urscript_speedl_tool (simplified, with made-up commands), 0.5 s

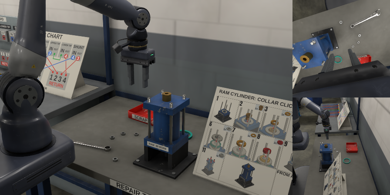R -34 399 1170, 0 100 1, -85 -1 53, 45. Base. Camera 665, -1 36 93, 100 2 0

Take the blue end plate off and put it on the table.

speedl(in_tool([0.025, -0.194, -0.035, 0.01, 0.00, 0.05]), a=5)
rq_move(150)
set_base([0.000, 0.000, 0.000])
